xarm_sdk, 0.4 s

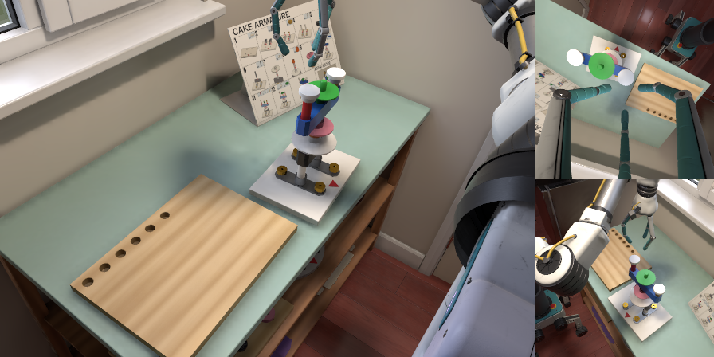R 482 -446 411, 0 -1 -100, 9 100 -1, 59, tips 0 -36 199, 31 18 200, -31 18 200. Base. Camera 86 277 830, 39 -62 -69, -81 -58 7
arm.set_servo_cartesian([481.9, -446.3, 410.9, -179.6, 0.1, 175.0])
arm.set_gripper_position(287)
arm.move_thumb(0.0, -35.9, 199.3)
arm.move_index(31.0, 18.0, 199.6)
arm.move_middle(-31.2, 18.1, 199.7)
base.move(0.0, 0.0, 0.0)

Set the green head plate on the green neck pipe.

arm.set_servo_cartesian([484.4, -433.1, 416.9, -179.8, 0.0, 175.0])
arm.move_thumb(0.0, -35.3, 199.3)
arm.move_index(30.7, 17.8, 199.6)
arm.move_middle(-30.9, 17.7, 199.7)
